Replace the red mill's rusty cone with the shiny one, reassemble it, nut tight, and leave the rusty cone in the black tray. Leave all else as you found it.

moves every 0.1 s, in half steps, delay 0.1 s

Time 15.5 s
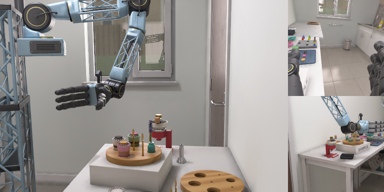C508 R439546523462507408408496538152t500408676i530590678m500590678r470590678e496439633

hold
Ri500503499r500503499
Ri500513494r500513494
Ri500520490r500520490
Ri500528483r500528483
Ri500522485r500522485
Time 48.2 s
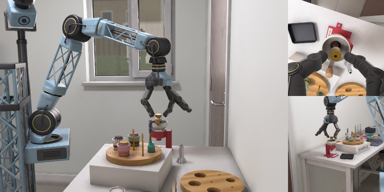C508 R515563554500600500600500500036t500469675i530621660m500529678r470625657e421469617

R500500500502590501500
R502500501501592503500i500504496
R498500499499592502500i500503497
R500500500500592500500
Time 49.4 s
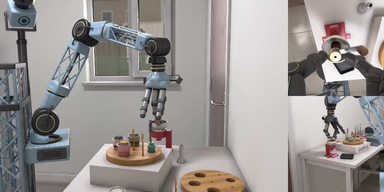C508 R515563554500600500459500409036t500469675i530617663m500529678r470625657e430474630

R500498500500596500500e528518536
R500500500501596503500
R502500501501598503500
R500500500500590500500t500503500m500497500
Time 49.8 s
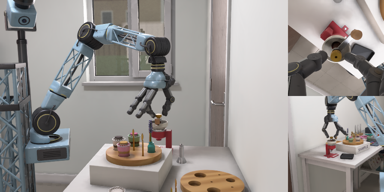C508 R515563554501600500410501456036t500469675i530619662m500529678r470625657e435478637

R501500498500574500500t500506500m500494500
R500500500500548500500t500509500m500490500
R501502498500522500500t500501500m500499500
Rt500503499i500504496m500493498r500497503
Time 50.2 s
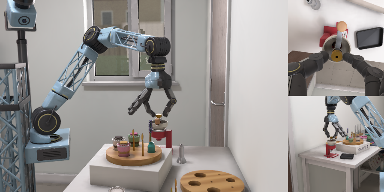C508 R515563554501600500400501508027t500474675i530619662m500525678r470625657e440482643

Rt500506497i500501500m500486494r500493506
Rt500511496i500497503m500481493
Rt500509497i500494504m500482493r500492506
R502498501t500509497i500492506m500481493r500492506
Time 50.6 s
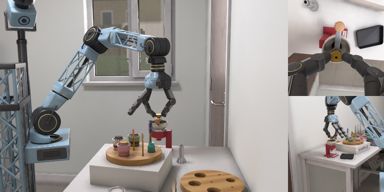C508 R515563554501600500401501511020t500478674i530618663m500522677r470619662e441482643

R502498501i500492506r500492506
Ri500492505r500492505
Ri500495503r500492505
Ri500498501r500492505
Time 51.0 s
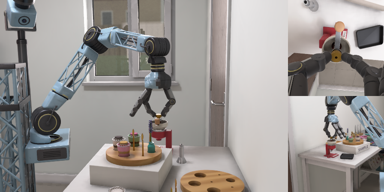C508 R515563554501600500401501511020t500478674i530609670m500522677r470610668e441482643

Ri500496502r500492505
R502498501500496500500
R502498501500478500500
R502498501500454500500i500496502
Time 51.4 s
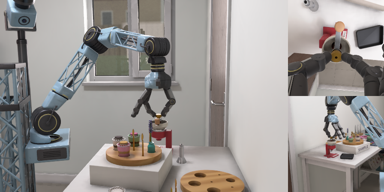C508 R515563554501600500401501510020t500478674i530603673m500522677r470601674e440482643

R502498501500426500500i500496502r500499500
R502498501500408500500
R502498501500400500500i500496501r500499500e470478465
R499498502498402499500i500497501r500497501
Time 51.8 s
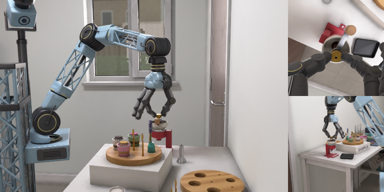C508 R515563554500600500410500457019t500478674i530599675m500521677r470599675e435477636

R499498502499404497500i500497501
R499498502501404498500i500498501r500497501
R500500500500404500500
R499498502498404499500
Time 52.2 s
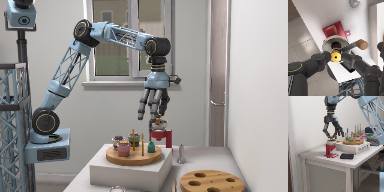C508 R515563554501600501451501413019t500478674i530596676m500521677r470596676e430474630

R497498501498404499500
R498498499500406500500
R498500499500408500500e489494480
R498500499500408500500
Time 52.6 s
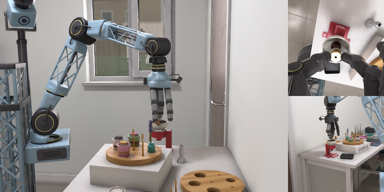C508 R515563554500600500517500401019t500478674i530595676m500520677r470595676e426472625

R497498498499408497500
R497498498499408497500
R497498498498408499500
R499500497498408499500t500511497m500483494
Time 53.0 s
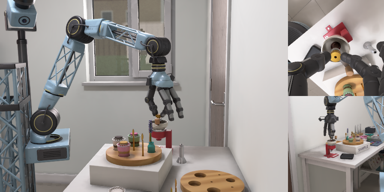C508 R515563555500600501579500439019t500477674i530595676m500520677r470595676e423470620

R498500496500408500500
R498500496500408500500
R499500497498410499500
R499500494499410497500
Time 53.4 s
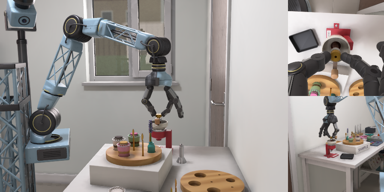C508 R515563555499600500600501492019t500477675i530595676m500520677r470595676e421469617

R501500496501408498500
R501500496500408500500e496500492
R501500496498410499500
R501502498498412499500t500512496m500482493
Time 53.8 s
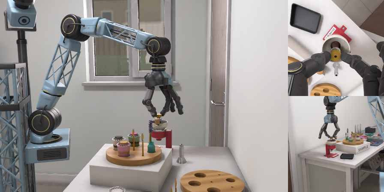C508 R515563554499600500584501555019t500478675i530595676m500520677r470595676e419469614

R501502496499412497500
R501502498501412498500
R501502498500412500500
R501504498498412499500t500510497m500483494
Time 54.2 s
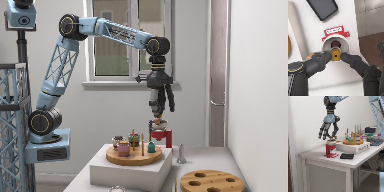C508 R515562554500600500535500594018t500479675i530595676m500520677r470595676e418468612

R501504498499412497500t500506498i500502499m500489496r500502499
R501504498501412498500t500502500i500507497m500495499r500507497
R501504498500412500500i500512494r500512494
R500504500500412500500i500512493r500512493
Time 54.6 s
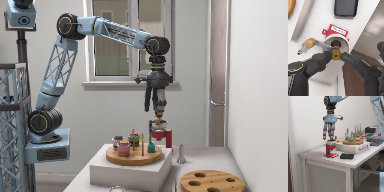C508 R515562554500600500473500596018t500479675i530597675m500521677r470597675e416468609

R500504500500420500500i500510494r500510494
R501504498500432500500
R501502498500454500500t500503499i500504497r500504497
R500498500501478498500i500503498r500503498
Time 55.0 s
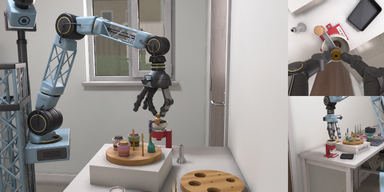C508 R515562554500600500425500566019t500478675i530610668m500521678r470610668e415468607

R500496500
hold
Rt500503499i500499500m500493498r500500501
Rt500503499i500497502r500497502
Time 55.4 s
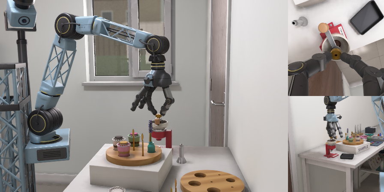C508 R515561554501600500419500559016t500480675i530613666m500519677r470613666e414468607

hold
R501502498t500501500i500500501m500498499r500499500
Rt500499500i500502499m500501500r500503498e506502509
R499502497t500498500
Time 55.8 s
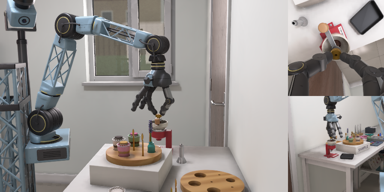C508 R515561554500600500419500559014t500481674i530611667m500518677r470610668e415468607

R501504498m500501500
R499506497t500497500m500501500
R501510498t500497500m500502500
R500512500t500494500i500501499m500506500r500501499
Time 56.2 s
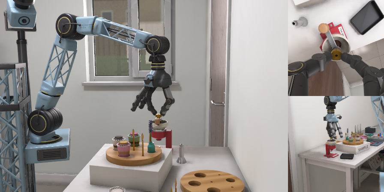C508 R515562554501600500419500559018t500479674i530613667m500521677r470613666e415468608

R500514500t500491501i500506495m500508500r500506495
R500512500t500491501i500509493m500508500r500508493
R500510500t500495501i500509493m500504500r500508493
R500506500500514500500i500506495m500500501r500506495
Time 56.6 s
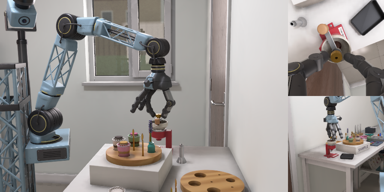C508 R515564554500600500419500559034t500471675i530617663m500529677r470618662e416468608

R500502500499536502500i500504497
R500500500499560502500
R500500500500578500500r500501499
R500500500500586500500
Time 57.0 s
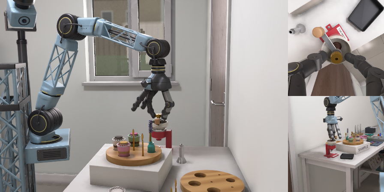C508 R515565554500600500435500576036t500469676i530625657m500529678r470624657e417468608

R500500500500588500500
R500500500501588503500
R498500499501588503500
R500500500500588500500
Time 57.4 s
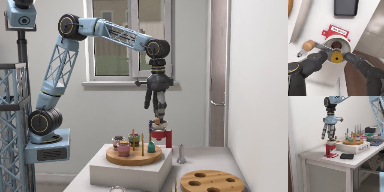C508 R515565554500600500500500600036t500469676i530625657m500529678r470624657e418469611

R502500501500588500500
R500498500500590500500
R500500500501590503500
R500500500502590501500
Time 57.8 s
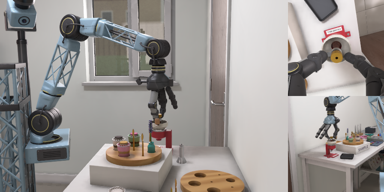C508 R515565554500600500553500585036t500469676i530625657m500529678r470624657e419469613

R500500500500592500500
R498500499500592500500e511502520
R499500502502592501500
R502500501502590501500
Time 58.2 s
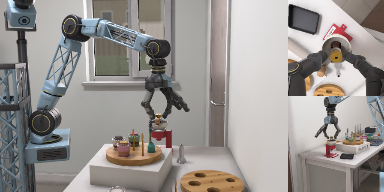C508 R515565554500600500594500535036t500469676i530625657m500529678r470624657e421469615

R500500500501590503500
R500500500499592502500
R500500500499592502500
R498500499500592500500
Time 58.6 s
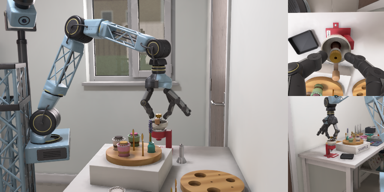C508 R515565554499600500596501471036t500469676i530625657m500529678r470624657e423470619

R500500500500592500500
R500500500500592500500e516508523
R500500500502590501500
R500500500502590501500
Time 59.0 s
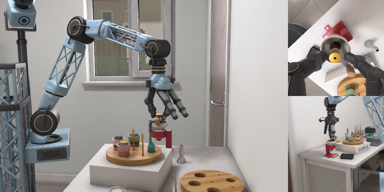C508 R515565554500600500558500418036t500469676i530625657m500529678r470624657e425471623

R500500500500592500500
R500500500499594502500
R500500500502596501500e523514530
R501500498502596501500
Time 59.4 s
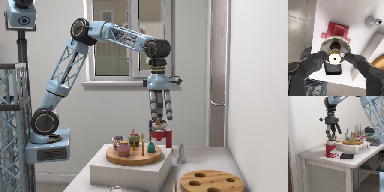C508 R515565554500600500487500401036t500469676i530625657m500529678r470624657e430474629

R502500501500596500500
R502500501499596502500
R500500500501598503500
R500500500502598501500e535526538
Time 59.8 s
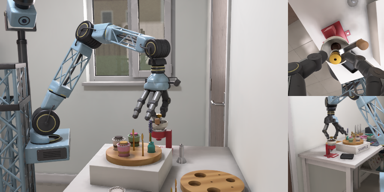C508 R515565554501600500432501426036t500469676i530625657m500529678r470624657e434476634

R500500500500600500500
R500500500500592500500t500502500m500496499
R501502498501576503500t500506500m500493499
R499500497502552501500t500509501m500490500
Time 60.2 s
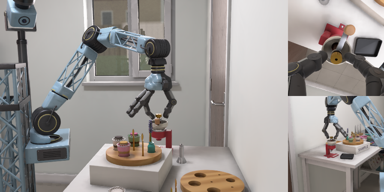C508 R515565554501600500401501487035t500469676i530625657m500528678r470624657e440482642

R500500500500524500500t500510500m500496500
R497500501500506500500t500505500m500501500
R502502501t500501500m500497499
Rt500504498i500499501m500490497r500498502
